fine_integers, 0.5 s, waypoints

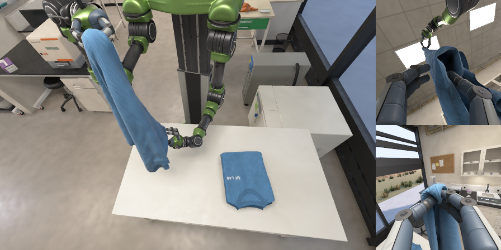R 599 16 1760, 74 67 -3, 67 -74 0, 0, tips 0 -10 145, 12 6 147, -12 5 146. L 534 64 1254, 24 -29 93, 57 -73 -38, 31, tips 0 25 145, 12 -24 147, -12 -24 147. Base. Camera 881 370 1960, -50 -25 -83, -34 94 -8
59903,1647,176046,-18223,-7040,-17693,0,0,-1001,14528,1152,558,14678,-1151,477,14642,53434,6388,125354,-1724,4732,-24369,3115,0,2452,14529,1152,-2373,14653,-1151,-2374,14653,0,0,0

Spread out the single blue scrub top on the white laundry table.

59896,1657,176068,-18209,-7053,-17701,0,0,2133,12558,1151,-1935,13253,-1152,-1942,13263,53424,6389,125357,-1723,4731,-24369,1354,0,1555,14528,1152,-1437,14654,-1152,-1437,14654,0,0,0
